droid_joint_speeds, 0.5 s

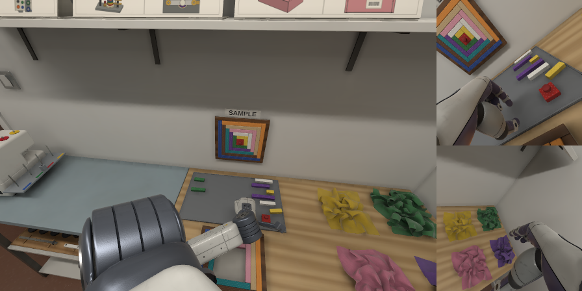R joints 105 10 -74 81 -114 97 -114, 595 35 522, 0 0 -100, 100 0 0, 96, tips 15 -12 123, 21 106 124, 4 106 125, -13 107 122, -28 104 102. L joints -14 20 -1 115 -26 -73 63, 432 401 63, 15 19 -97, -61 -75 -24, 13, tips 15 -27 124, 15 -67 126, 7 -44 74, -10 -40 66, -22 -39 60. Torso joints 791. Base. Camera 96 75 739, 42 70 -58, 86 -52 0

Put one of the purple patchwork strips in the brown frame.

[0.00, 0.00, 0.00, 0.00, 0.00, 0.00, 0.00, 0.00, 0.000, 0.000, 0.000, 0.000, 0.000, 0.000, 0.000, 0.000, 0.000, 0.000, 0.000, 0.000, 0.000, 0.000, 0.000, 0.73, 0.10, 0.02, -0.76, 0.46, 0.03, -0.29, 0.86, 0.000, 0.000, 0.000, 0.000, 0.000, 0.000, 0.000, 0.000, 0.000, 0.000, 0.000, 0.000, 0.000, 0.000, 0.000, 0.001, 0.000, 0.000, 0.000]
